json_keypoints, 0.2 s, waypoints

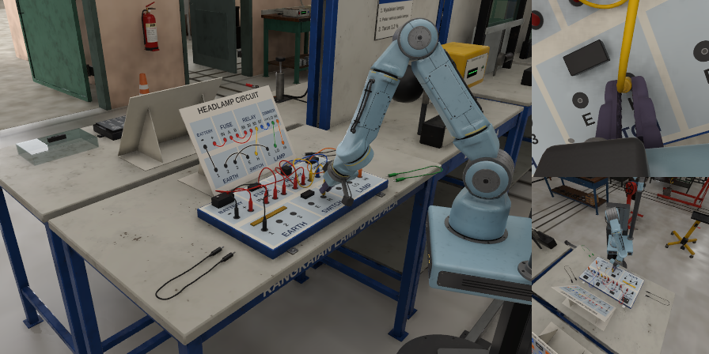R 499 -6 32, 44 -36 -82, -64 -77 -1, 10. Base. Camera 335 1231 666, 24 -87 -43, -96 -27 0
{"arm": {"points": [445.5, 36.2, 130.5, 508.4, 5.2, 31.9, 488.8, -18.1, 31.5]}, "base": [0.0, 0.0, 0.000]}

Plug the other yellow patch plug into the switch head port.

{"arm": {"points": [445.4, 35.8, 127.5, 504.4, 1.0, 28.5, 491.6, -14.3, 28.2]}}
